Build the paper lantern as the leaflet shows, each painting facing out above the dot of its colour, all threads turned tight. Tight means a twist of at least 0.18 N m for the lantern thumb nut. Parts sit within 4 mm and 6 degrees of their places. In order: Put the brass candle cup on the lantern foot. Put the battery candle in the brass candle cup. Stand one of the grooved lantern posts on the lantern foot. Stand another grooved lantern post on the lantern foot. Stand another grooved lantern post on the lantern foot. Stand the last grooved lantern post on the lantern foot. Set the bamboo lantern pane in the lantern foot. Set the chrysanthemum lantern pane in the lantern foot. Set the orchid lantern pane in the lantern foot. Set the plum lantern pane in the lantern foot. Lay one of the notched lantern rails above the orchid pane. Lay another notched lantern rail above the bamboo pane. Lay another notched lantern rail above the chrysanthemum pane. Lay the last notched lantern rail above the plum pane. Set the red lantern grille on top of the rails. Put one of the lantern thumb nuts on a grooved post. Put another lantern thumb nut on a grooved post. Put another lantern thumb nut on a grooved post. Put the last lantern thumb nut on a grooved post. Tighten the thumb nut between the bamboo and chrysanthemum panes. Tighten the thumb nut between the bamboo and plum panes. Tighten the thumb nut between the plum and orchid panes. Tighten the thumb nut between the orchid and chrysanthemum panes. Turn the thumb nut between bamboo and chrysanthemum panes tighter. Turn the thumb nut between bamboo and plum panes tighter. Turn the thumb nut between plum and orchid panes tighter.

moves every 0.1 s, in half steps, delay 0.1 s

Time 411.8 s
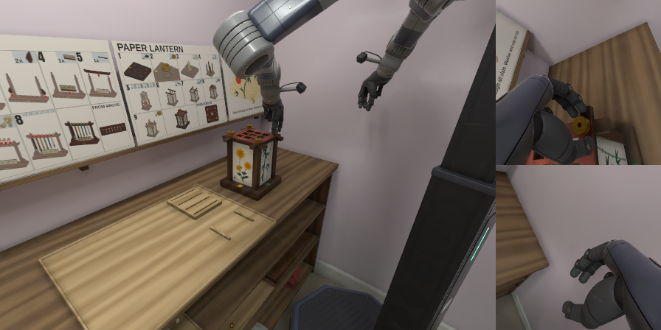C524 R617538487500600500503500600034t515523625i524571626m506571625r490540567l479539560e594460392 L531561477501600499478500403034t515478624i524429625m507428625r490460566l478461559e502492380

L501500501500430503500
L500500500499456501500
L499500499
hold
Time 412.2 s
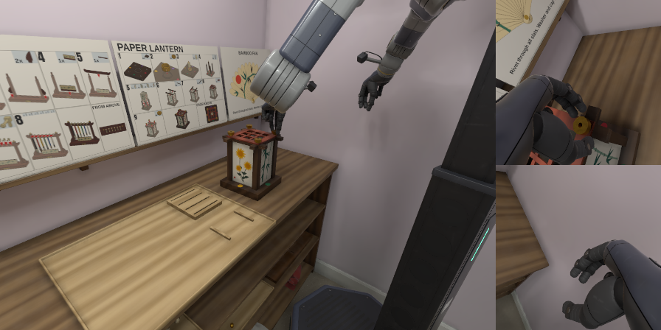C524 R618538487500600500503500600034t515523625i524571626m506571625r490540567l479539560e594461392 L531561477501600500518500402034t515478624i524429625m507428625r490460566l478461559e519507374

hold
hold
Lm500501500
Lt500496500i500505500m500505500
